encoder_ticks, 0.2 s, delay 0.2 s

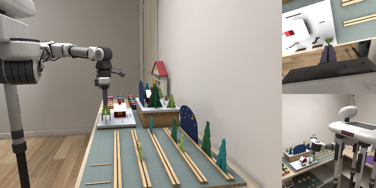R joints -98 104 84 137 77 84 -38, 525 154 136, 0 0 -100, 0 -100 0, 3. Torso joints 641. Base. Camera 571 -772 334, 13 98 -17, 99 -14 -1
929,3227,3009,3607,2921,3004,1610,3,641,0,0,2048

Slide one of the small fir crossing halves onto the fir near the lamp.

931,3221,3025,3610,2937,2997,1608,0,641,0,0,2048
